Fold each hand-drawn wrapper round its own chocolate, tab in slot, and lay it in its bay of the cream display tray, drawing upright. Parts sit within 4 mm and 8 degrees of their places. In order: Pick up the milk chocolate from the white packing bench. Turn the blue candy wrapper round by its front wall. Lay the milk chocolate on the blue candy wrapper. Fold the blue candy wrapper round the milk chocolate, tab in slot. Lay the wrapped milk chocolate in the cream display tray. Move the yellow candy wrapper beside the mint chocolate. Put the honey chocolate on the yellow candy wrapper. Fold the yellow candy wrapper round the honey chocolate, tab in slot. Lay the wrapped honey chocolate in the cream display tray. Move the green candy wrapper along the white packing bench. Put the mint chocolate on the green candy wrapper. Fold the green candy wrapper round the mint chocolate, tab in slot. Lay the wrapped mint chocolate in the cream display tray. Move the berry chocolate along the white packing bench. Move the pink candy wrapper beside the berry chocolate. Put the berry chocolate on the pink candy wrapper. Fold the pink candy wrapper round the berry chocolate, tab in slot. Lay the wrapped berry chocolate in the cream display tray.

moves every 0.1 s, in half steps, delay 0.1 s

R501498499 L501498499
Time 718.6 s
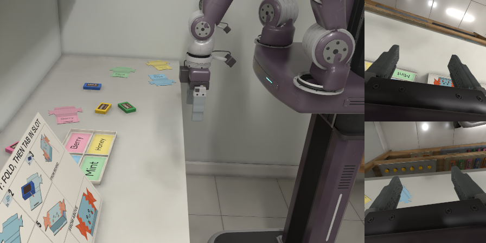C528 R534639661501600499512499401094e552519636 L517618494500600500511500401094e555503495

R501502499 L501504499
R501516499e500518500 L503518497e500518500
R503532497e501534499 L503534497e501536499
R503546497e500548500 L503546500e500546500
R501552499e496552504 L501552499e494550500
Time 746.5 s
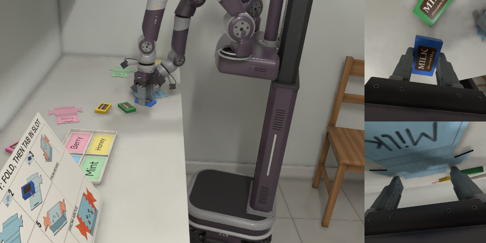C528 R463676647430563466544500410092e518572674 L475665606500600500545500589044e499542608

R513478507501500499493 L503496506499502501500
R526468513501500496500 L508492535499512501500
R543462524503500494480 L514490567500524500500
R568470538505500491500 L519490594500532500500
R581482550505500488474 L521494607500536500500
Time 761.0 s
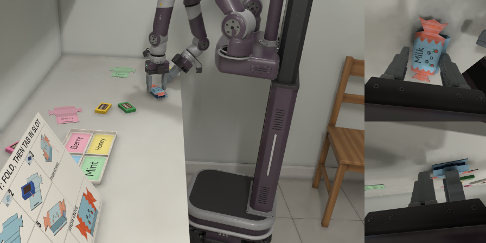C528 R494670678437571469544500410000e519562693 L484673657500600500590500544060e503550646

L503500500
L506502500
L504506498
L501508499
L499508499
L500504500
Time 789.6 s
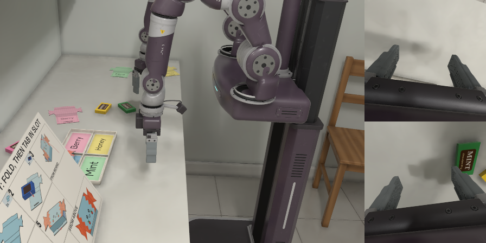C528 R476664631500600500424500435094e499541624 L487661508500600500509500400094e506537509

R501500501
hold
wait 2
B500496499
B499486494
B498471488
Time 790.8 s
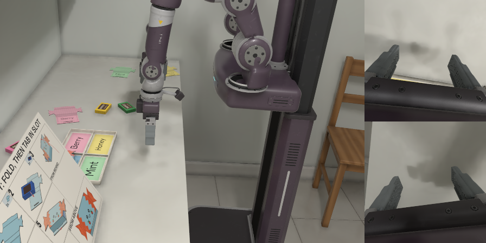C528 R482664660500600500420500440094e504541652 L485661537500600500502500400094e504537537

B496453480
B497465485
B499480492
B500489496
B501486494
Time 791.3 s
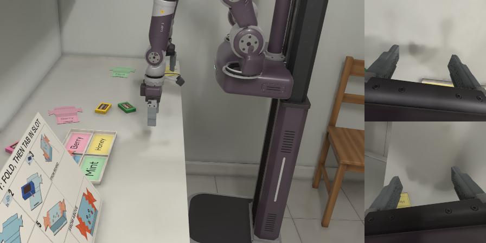C528 R490664688500600500416500445094e511541677 L486661564500600499496499400094e504537562

B502472488
B503458482
B503446478
B504441476
B504440475
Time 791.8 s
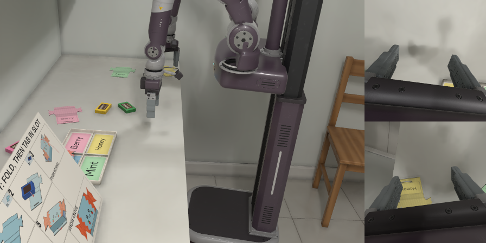C528 R494664707500600500414500449094e516541697 L484661584500600500491500400094e503537583

B503445477
B502452480
B502465485
B502480491
hold
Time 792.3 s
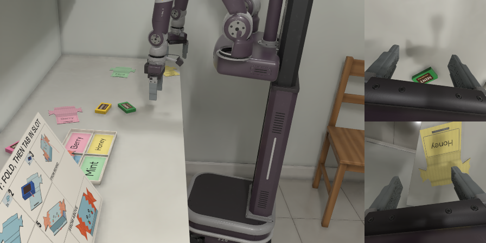C528 R504664740500600500410500456094e524541727 L485661618500600499484499401094e503537615

hold
hold
hold
hold
hold
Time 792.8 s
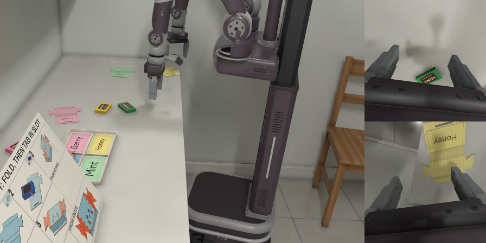C528 R505664741500600500410500456094e525541730 L485662619500600500483500401094e503537617

hold
hold
R483500504 L486500495500486500500
R461504510500498500500 L467502494500470500497
R433508517500496500500 L440506491501446501500
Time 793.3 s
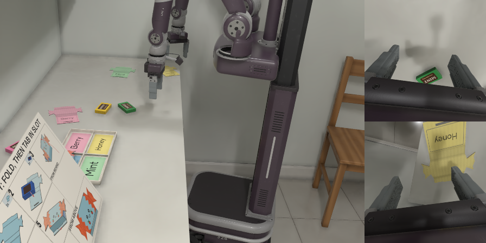C528 R505664742500600500410500456094e524541730 L484661620500600500484500401094e502537617

R417514522500494500500 L417508486501428501500
R429524518 L406508481500416500497
R457534512 L403508481500414500500
R482532505500498503500 L404508483499414501497
R497526500 L404508483499414501500
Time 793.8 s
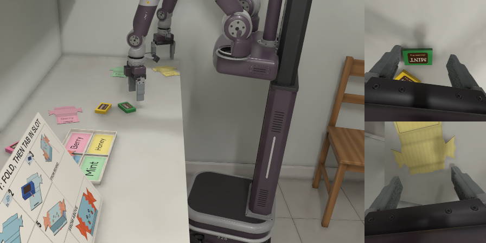C528 R488669746501600500411501454094e517551731 L465664617501600500541500409088e494544613

L404508483500414503497
R501504499 L407510483500416503500
L422516485499430501497
L440524488499448501500
L467526494500470503497
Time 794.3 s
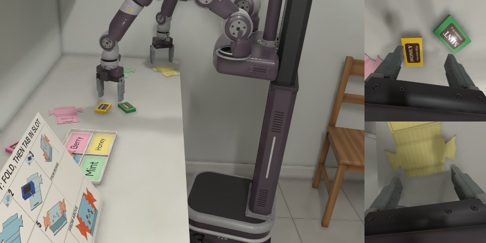C528 R486673747500600500412500453094e516555731 L439667612501600500595499468079e485558610

L490524499
L501514501500500503497
L503504500
L501498499499502501497
hold
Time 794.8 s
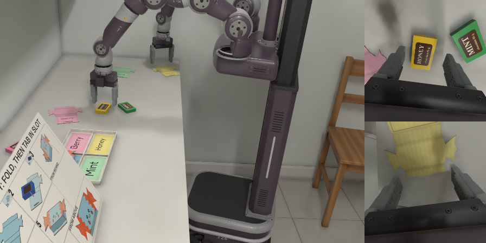C528 R486673747500600500412500453094e516554731 L435672611500600500598500480073e482564610

hold
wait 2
L501498501
L503498503
hold
hold
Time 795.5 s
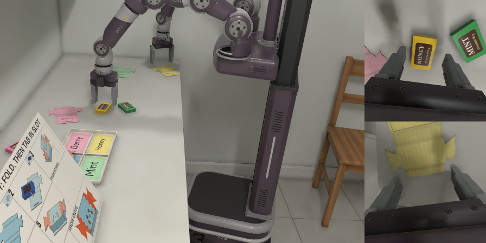C528 R486673747500600500412500453094e516554731 L435672612500600500598500480070e482564610

hold
R501500501
R501504501
R501508501
R500510500
R500510500
R500510500
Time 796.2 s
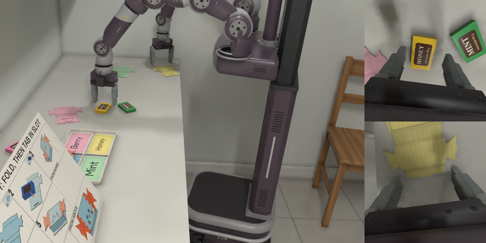C528 R486675747500600500412500453094e515556732 L435672612500600500598500480070e482564610

R501510501
R503510500
R503510500
R501508499
R500508500
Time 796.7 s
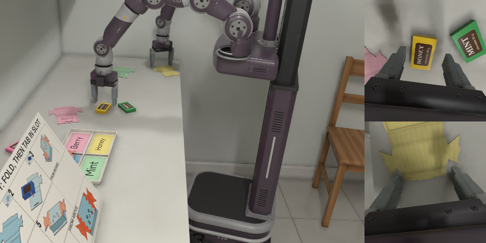C528 R486678747500600500412500453094e514559732 L435672612500600500598500480070e482564610

R500508500
R503508500
R501498499500500500474
hold
hold
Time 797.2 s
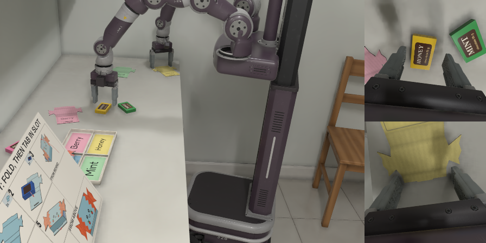C528 R486679747501600500412501453089e514560732 L435672612500600500598500480070e482564610

hold
hold
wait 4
L497502497500498500500
L494508495500496500500
L494518495
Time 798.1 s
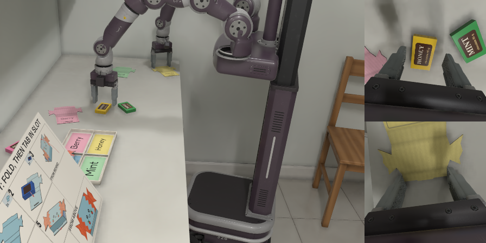C528 R486679747501600500412500453079e514560732 L434672612500600500598500480070e482564610

L496522496500498500500
L497520497
L501514499
L501506499
hold
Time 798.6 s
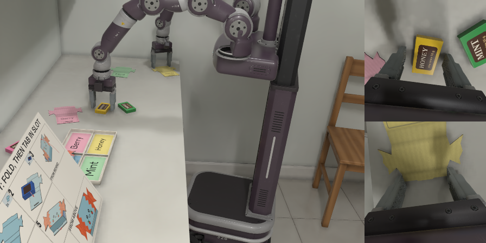C528 R486679747501600500412501453079e514560732 L433677611501600500598499482070e481569609

hold
L501498501500500500497
hold
L503498500500500500497
hold
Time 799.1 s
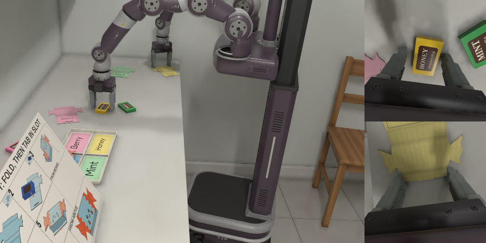C528 R486679747501600500412501453079e514560732 L433677611500600500598499482064e480570610

L503498500501500501497
hold
L501498499500500500497
hold
L500498500500500500497
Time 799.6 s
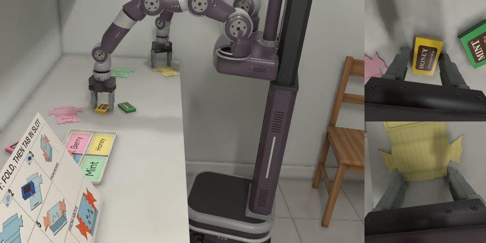C528 R486679747501600500412501453079e514560732 L433677611500600500598500482058e481569609

L501498501
L503498500500500500497
hold
L503498500500500500497
hold
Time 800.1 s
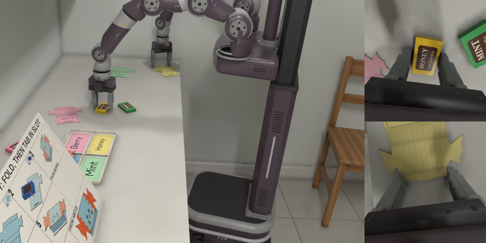C528 R486679747501600500412501453079e514560732 L433677611500600500598500482049e481569609

L500498500500500500497
hold
L501500499500500500497
hold
L503498500500500500497
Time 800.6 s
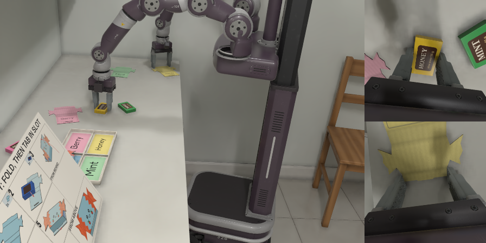C528 R486679747501600500412500453079e514560732 L433677611501600500598499482044e480570609

hold
L503498500499500501497
hold
L503500500500500500497
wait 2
R501486501
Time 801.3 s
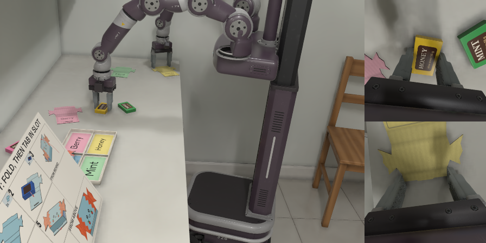C528 R486679747501600500412500453079e514560732 L433677611500600500598500482044e481569609

R501472501499500501500
R501452499
R501442490500496500500
R497448465500484500500
R496464434500472500500
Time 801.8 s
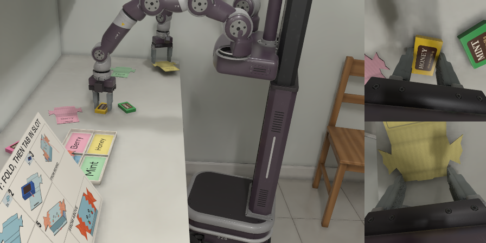C528 R486672747499600500412499453079e516552731 L433677611500600500598500482044e481569609

R493480407500460500500
R491490391499452499500
R491494383499448499500
R490494382500448500500
R491494380499448501500
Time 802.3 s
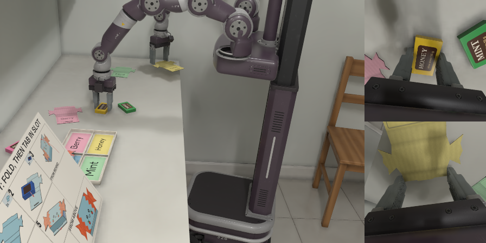C528 R484666724500600500434500424079e515546715 L433677611501600500598499482044e480569609

R491496380497446500500
R490496382497446500500
R491496383499448499500 L500498500
R491494383499448499500
R491494380497448500500
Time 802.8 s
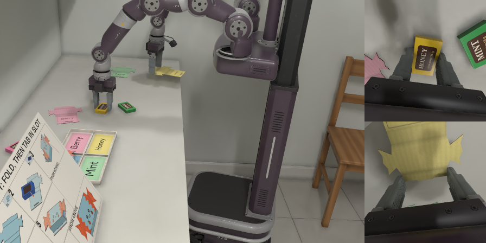C528 R481665697500600500472500404079e513546695 L433677611501600500598499482044e480569610

R491496380497448500500
R491496383499448501500
R491494383499448501500
R491496386497448503500
R485502402493458510500
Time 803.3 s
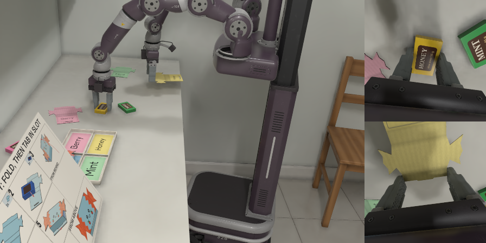C528 R477663664500600500522500402079e515549676 L433677611500600500598500482044e480569610

R476510420488468522500
R462520443482482538500
R457526464476494546500
R465520479478498542500
R475512488483500533500
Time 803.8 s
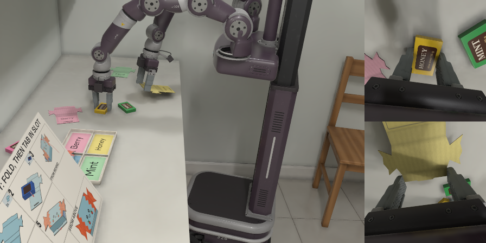C528 R471667646482598491545500411079e516553668 L433677611500600500598500482044e480569610

R481510491487500526500
R483512492485500525500
R488510495487500523500
R494510497489500520500
R494508500491502519500
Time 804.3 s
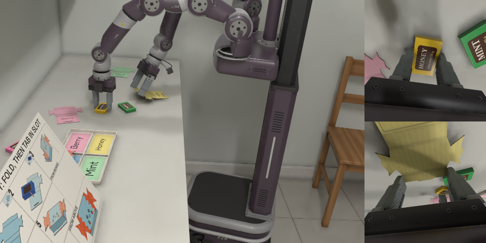C528 R464671642456587477545500411079e516558668 L433677611500600500598499482044e480569610

R492508500492502520500
R493512496488500525500
R493516493483498533500
R494516495481498532500 L501492501
R497512497485500525513 L501480501
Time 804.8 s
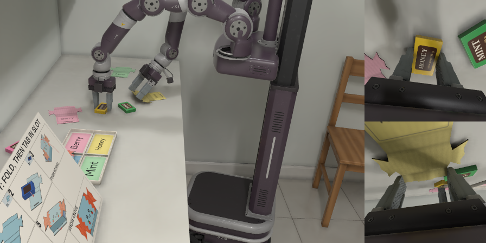C528 R461674641439573470545500411079e516566668 L433677611500600500598500482044e480570610

R499506499491500516500 L501460501
L504442501
L516440512500494500500
L532450527500488500500
R504492504 L556468546500480500500
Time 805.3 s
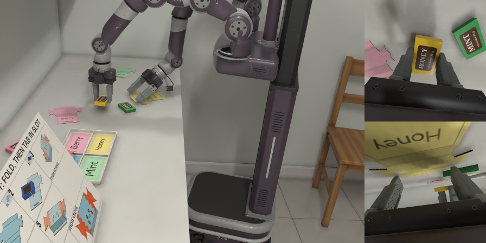C528 R460676641431563465545500411092e515572668 L434668611500600500599500483044e483561610

R509482505501500499493 L576486562500472500500
R522470512503500497500 L588496573500468500500
R538462518503500494480 L591496576500468497500
R556466530504500493500 L589496574500468497500
R577478544505500491474 L591498573500468500500
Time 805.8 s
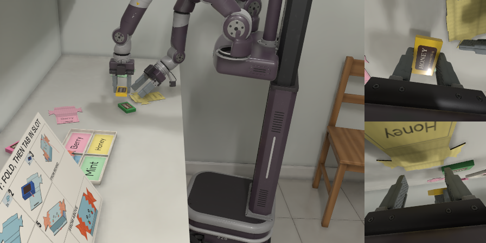C528 R465671643432565466545500411064e517566669 L452664627500600500600500507044e491549620

R582490559505500491500 L592498574500468500500
R575496572504500493473 L591498576501468499500
R566502582503500494500 L585502573501468499500
R556506590500500497490 L578508563501470499500
R543506578 L557520547501478499500
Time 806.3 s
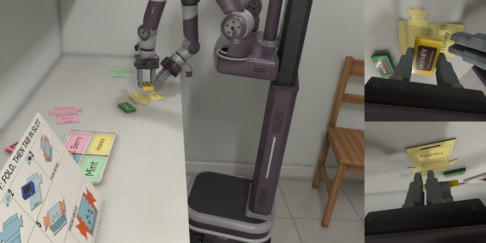C528 R483668658437570468545500411011e520558676 L475664645500600499594501535044e501543634

R531504558 L534534526
R518502533 L515538511501496499500
L506532503
L503520500
hold
